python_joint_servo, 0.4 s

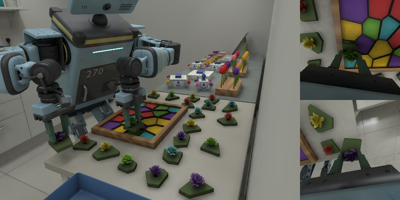R joints 110 82 -82 130 87 -89 32, 374 -373 90, 0 0 -100, 26 -97 0, 42. L joints 114 -8 -89 76 -96 90 -95, 457 -125 72, -1 0 -100, -2 100 0, 42. Torso joints 364. Base. Camera 1028 -610 432, -66 67 -35, 72 69 -4
right.servo_j([1.913, 1.439, -1.431, 2.266, 1.526, -1.556, 0.561])
right.gripper.move(0.042)
left.servo_j([1.998, -0.137, -1.559, 1.330, -1.667, 1.574, -1.655])
left.gripper.move(0.042)
torso.move(0.364)
base.move(0.000, 0.000, 0.000)

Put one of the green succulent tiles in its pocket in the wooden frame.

right.servo_j([1.913, 1.437, -1.432, 2.265, 1.526, -1.557, 0.562])
right.gripper.move(0.040)
left.servo_j([1.994, -0.135, -1.562, 1.330, -1.670, 1.570, -1.657])
left.gripper.move(0.041)
